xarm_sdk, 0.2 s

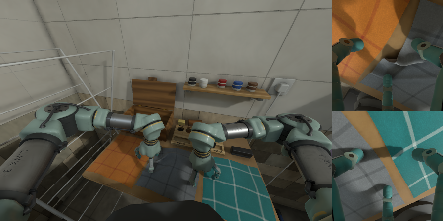R 360 -175 24, -5 -14 -99, -98 -17 8, 85, tips 0 -50 147, 44 25 147, -44 25 147. L 443 60 26, 5 13 -99, 65 -76 -7, 83, tips 0 49 147, 43 -25 146, -43 -25 147. Base. Head -3 33. Camera 115 -6 532, 83 -5 -55, -6 -100 0
right.set_servo_cartesian([359.8, -174.5, 24.2, 175.5, -7.1, -79.4])
right.set_gripper_position(507)
right.move_thumb(0.0, -50.3, 146.9)
right.move_index(43.7, 25.2, 146.8)
right.move_middle(-43.6, 25.3, 146.7)
left.set_servo_cartesian([442.6, 60.1, 25.7, -175.9, -7.1, 40.2])
left.set_gripper_position(495)
left.move_thumb(0.0, 49.4, 146.8)
left.move_index(42.8, -24.9, 146.3)
left.move_middle(-42.6, -24.6, 146.9)
base.move(0.0, 0.0, 0.0)
head.move(-3.3, 33.2)

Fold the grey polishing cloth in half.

right.set_servo_cartesian([359.9, -175.0, 20.9, 175.6, -7.1, -79.4])
right.set_gripper_position(509)
right.move_thumb(0.0, -50.5, 146.9)
right.move_index(44.1, 25.3, 146.8)
right.move_middle(-44.0, 25.4, 146.7)
left.set_servo_cartesian([441.6, 59.6, 19.5, -175.9, -7.0, 40.0])
left.set_gripper_position(500)
left.move_index(43.0, -25.0, 146.2)
left.move_middle(-42.5, -25.0, 147.0)
base.move(0.1, -0.2, 0.0)
